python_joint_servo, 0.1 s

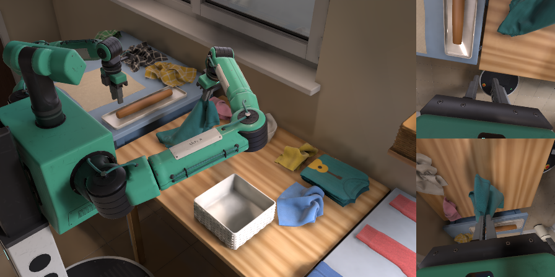R joints 100 20 -90 81 -71 76 -30, 646 25 277, 0 37 -93, -100 0 0, 4. L joints 87 63 -67 133 103 -106 71, 404 269 261, 0 0 -100, 0 -100 0, 30. Torso joints 570. Base. Camera -236 -946 1114, 53 58 -62, 74 -68 0
right.servo_j([1.747, 0.346, -1.567, 1.406, -1.233, 1.327, -0.522])
right.gripper.move(0.004)
left.servo_j([1.512, 1.097, -1.164, 2.323, 1.793, -1.849, 1.248])
left.gripper.move(0.030)
torso.move(0.570)
base.move(0.000, 0.000, 0.000)

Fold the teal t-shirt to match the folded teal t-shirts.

right.servo_j([1.719, 0.399, -1.590, 1.441, -1.257, 1.326, -0.547])
right.gripper.move(0.006)
left.servo_j([1.505, 1.040, -1.181, 2.298, 1.769, -1.841, 1.275])
